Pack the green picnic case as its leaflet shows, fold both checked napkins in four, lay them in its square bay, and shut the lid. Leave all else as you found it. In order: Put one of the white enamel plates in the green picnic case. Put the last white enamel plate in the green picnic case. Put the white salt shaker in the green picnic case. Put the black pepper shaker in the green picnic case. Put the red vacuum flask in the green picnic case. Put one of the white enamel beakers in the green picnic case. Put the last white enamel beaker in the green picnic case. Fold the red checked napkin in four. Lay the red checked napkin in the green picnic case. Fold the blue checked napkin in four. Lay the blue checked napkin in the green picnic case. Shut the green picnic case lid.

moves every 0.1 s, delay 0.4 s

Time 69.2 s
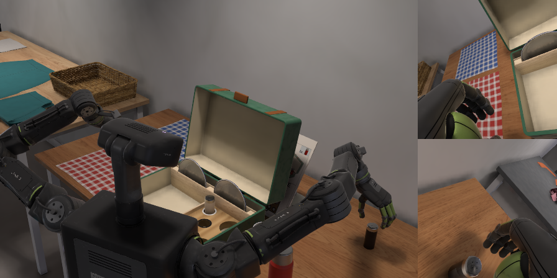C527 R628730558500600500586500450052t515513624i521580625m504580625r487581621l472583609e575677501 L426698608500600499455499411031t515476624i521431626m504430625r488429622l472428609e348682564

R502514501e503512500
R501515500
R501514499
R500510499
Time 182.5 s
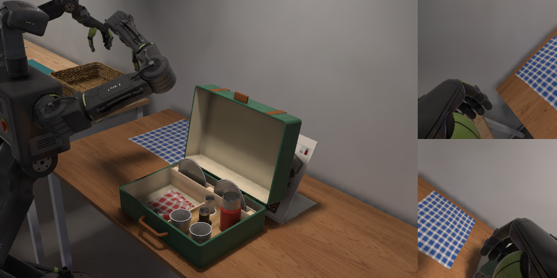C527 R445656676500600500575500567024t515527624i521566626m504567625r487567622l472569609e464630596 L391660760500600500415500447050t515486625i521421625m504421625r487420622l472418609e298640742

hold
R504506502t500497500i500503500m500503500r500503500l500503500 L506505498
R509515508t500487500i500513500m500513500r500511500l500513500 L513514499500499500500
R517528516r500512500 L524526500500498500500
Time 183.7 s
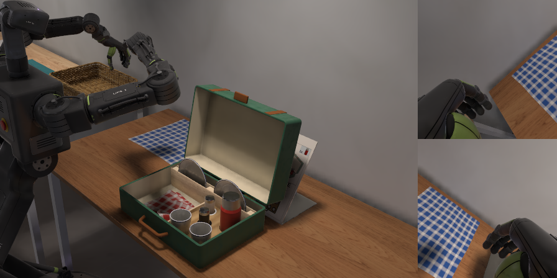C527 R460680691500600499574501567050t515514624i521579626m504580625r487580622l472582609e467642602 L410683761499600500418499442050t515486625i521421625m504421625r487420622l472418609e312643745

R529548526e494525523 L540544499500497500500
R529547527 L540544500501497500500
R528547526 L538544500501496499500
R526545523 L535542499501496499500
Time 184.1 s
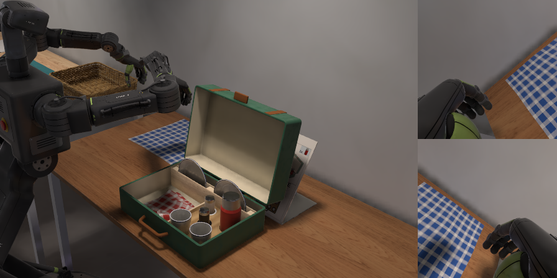C527 R470698701500600499574501567050t515514624i521579626m504580625r487580622l472582609e468653609 L425700761500600500421500439050t515486625i521421625m504421625r487420622l472418609e328647746

R523546520501499499500 L530543499501497499500
R515543514 L520541499
R508539507e486521517 L510537500e520522487
R503529503 L503527500
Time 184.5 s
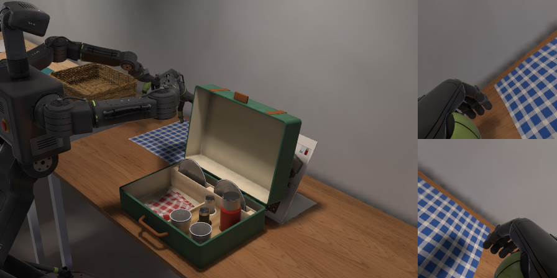C527 R485721714499600499574501567050t515514624i521579626m504580625r487580622l472582609e464664619 L444722761499600500424499435050t515486625i521421625m504421625r487420622l472418609e347657742

R500519500 L500517499
R499509499 L499509499500499500500
hold
hold
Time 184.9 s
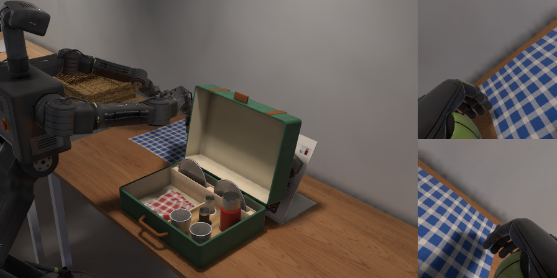C527 R491740720500600499574501568050t515514624i521579626m504580625r487580622l472582609e458675628 L452739761500600500425500433050t515486625i521421625m504421625r487420622l472418609e359668736

hold
hold
hold
R498498498 L498498500
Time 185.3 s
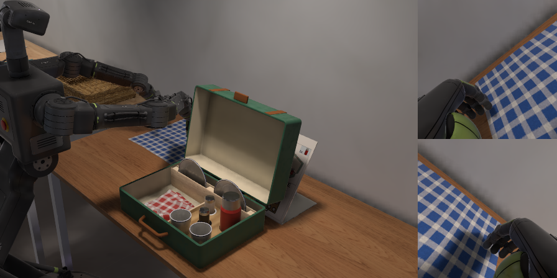C527 R491743720500600500574500568050t515514624i521579626m504580625r487580622l472582609e456677629 L453743761500600500426500433050t515486625i521421625m504421625r487420622l472418609e361671735

hold
R499498499 L498498499
hold
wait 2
R499503498 L500503499
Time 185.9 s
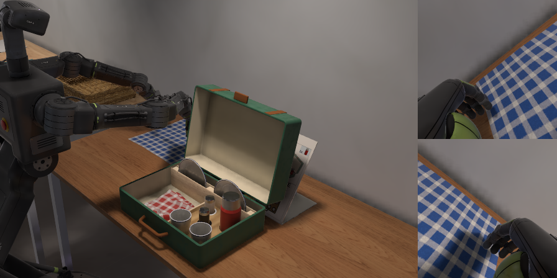C527 R491743720500600500574500568050t515514624i521579626m504580625r487580622l472582609e457677629 L452743761500600500426500433050t515486625i521421625m504421625r487420622l472418609e361670735

R500510499 L500510499
R500517499500501500500 L501517499
R500520500 L502520500
R501519500 L502520500
R501518499 L501519500
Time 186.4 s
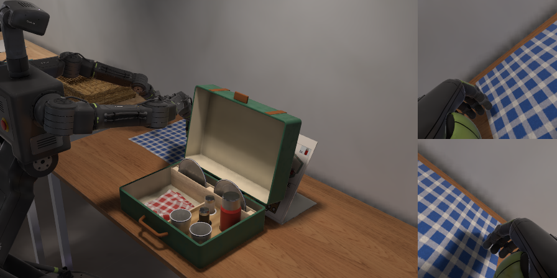C527 R491744720500600500574500568050t515514624i521579626m504580625r487580622l472582609e456678629 L452744761500600500426500433050t515486625i521421625m504421625r487420622l472418609e361671735

R500513498 L500514500500501500500
R499508498 L499507499
R499505498500501501500i500501500 L498505498
hold
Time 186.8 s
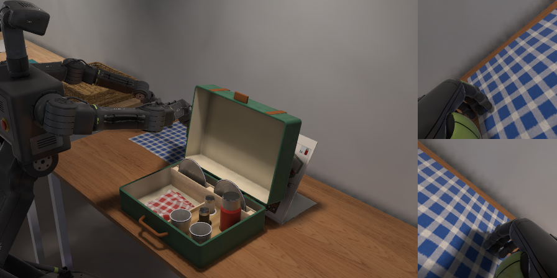C527 R491752721500600500574500567050t515514624i521579626m504580625r487580622l472582609e453682632 L453752762500600500426500433050t515486625i521421625m504421625r487420622l472418609e364677732

R499504498499500501500 L499504499m501500500
Rm500500501
Ri500502500 Li499499500
L498504498500500501500t501498500m500499501
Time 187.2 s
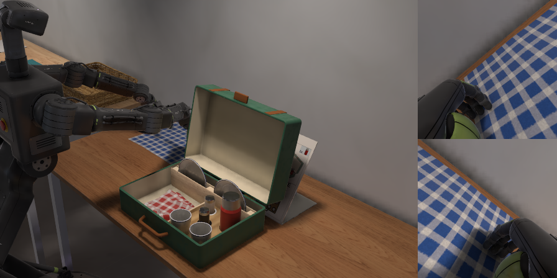C527 R492755721500600501575499566050t515514624i521578625m504579625r487580622l472582609e451685634 L454755762501600500425501433050t515486625i521421625m504421625r487420622l472418609e365679730

Rt500501501
hold
Li500498501
Rt500505500i500496501m500495501r500495500l500494500 Lt501494499i500504500m500505500r500505500l500504500
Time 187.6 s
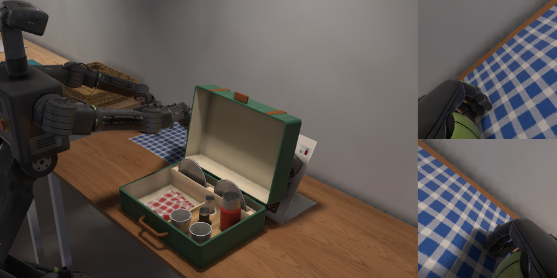C527 R492755721500600501575499567050t515514624i521579625m504579625r487580622l472582609e451685634 L454755762501600500425501433050t514487625i521422625m504421625r487420622l472418609e365680730

Ri500495500m500495500 Lt501495500i500505500
Ri500495500m500495500r500495500l500495500 Lt500495500i500505500m500505500r500505500l500504500
R498503497t500505500i500494500m500495500r500495500l500494500 L497503498t500496500i500505500m500505500r500505500l500504500
Ri500495500m500495500r500494500 Li500505500m500505500r500505500l501504500
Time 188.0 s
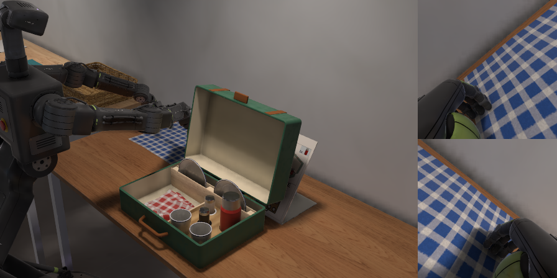C527 R492755721500600500575500567050t515514625i521580625m504579625r487579622l472581609e451685634 L454755762501600501425501433049t515486625i521421625m504421625r487420622l472418609e365680730

Rt500505500i500495500m500495500r500494500l500495500 Lt500496500i500505500m500505500r500505500l501504500
Rt500506500i500494500m500495500r500494500l500495500 L497504498t500496500i500505500m500505500r500505500l500505500
Ri500495500m500495500r500494500l501495500 Lt500496500i501505500m500505500r500505500
Rt500507499i500494500m500495500r500494500l501495500 Lt500496500i501505500m500505500r500505500l500505500
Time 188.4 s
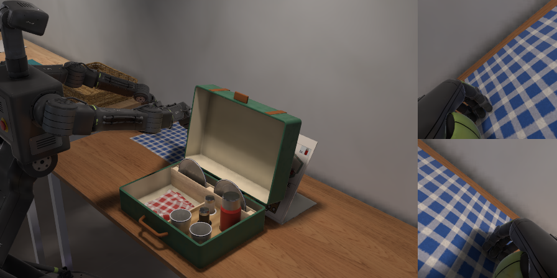C527 R492755721499600500575500567041t515518625i521575625m504574625r487573622l472574609e451685634 L454755762501600501425501433040t515481624i521425625m504427625r487427622l472423609e365679730

Rt500507499i500494500m500495500r500494500l500495500 Lt500496500i500505500m500505500r500505500l500505500
Rt500506500i500494500m500495500r500494500l500495500 Lt500496500i500505500m500505500r500505500l500505500
Rt500504500i500494500m500495500r500494500l500495500 Lt500495500i500506500m500505500r500505500l500505500
Rt500504500i500494500m500495500r500494500l500495500 L497503498t500495500i500506500m500505500r500505500l500506500
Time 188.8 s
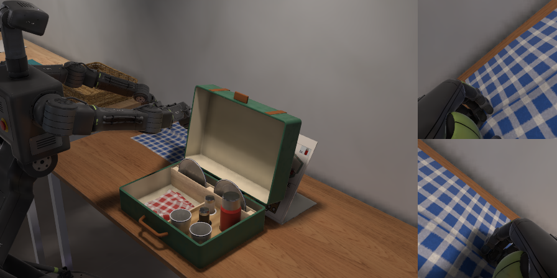C527 R492755721499600500575500567029t515523625i521568626m504566625r487564622l472567609e451685634 L454755762501600501425501433029t515476624i521429625m504434625r488434622l472430609e365679730

Rt500506500i500494500m500495500r500494500l500495500 Lt500495500i500506500m500505500r500505500l500506500
R499504497i500494500m500495500r500494500l500495500 Lt500495500i500506500m500505500r500505500l500506500
Rt500505500i500494500m500495500r500494499l500495500 Lt500495500i500506500m500505500r500506500l500506500
Rt500506500i500493500m500495500r500495499l500495500 L497504498t500495500i500506500m500505500r500506500l500506500
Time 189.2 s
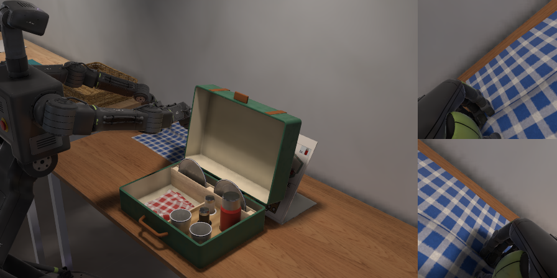C527 R492755721499600501575500567017t515529625i521563626m504561625r487558622l472561609e451685634 L454755762501600500425501433020t515472624i521434626m504440625r488440622l472435609e365679730

R498504497t500506500i500493499m500495500l500495500 Lt500494500i500506500m500505500r500506500l501506500
Rt500506500i500492498m500495500 Lt500495500i500506500m500505500r500505500l501506500
R498503497t500506500m500495500 Lt500494500i500507500m500504500
Rt500510497i499493498m501497499 Lt500493500i500507499
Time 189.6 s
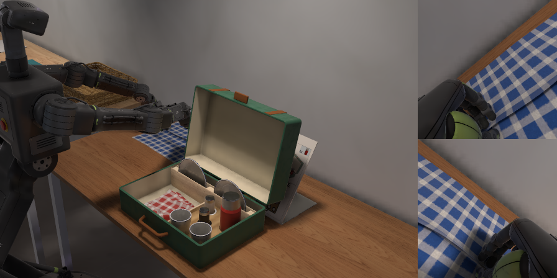C527 R492755721500600501575500567004t515535625i521555626m504554625r487549622l472554609e451685634 L454755762501600500425501433006t515466625i521442626m504447626r487447622l472444610e365679730

Rt501518494i499489496m501494497 Lm500501499
Rt502523491i498486495m501493496 L498504498t500489496i499507497m500504498
L498504498t501482493i498511496m500506497
Ri499487495 Lt502478491i498514495m500508497
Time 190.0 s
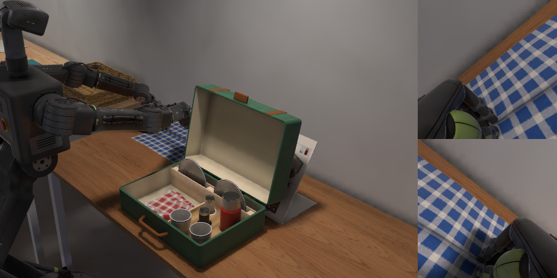C527 R492754721500600501575500567000t515537626i521551626m503551627r487547621l472550609e451684634 L454755762501600500425501433000t515462626i521447626m504451626r487453622l473451610e365679730

Lm501507497
hold
hold
hold
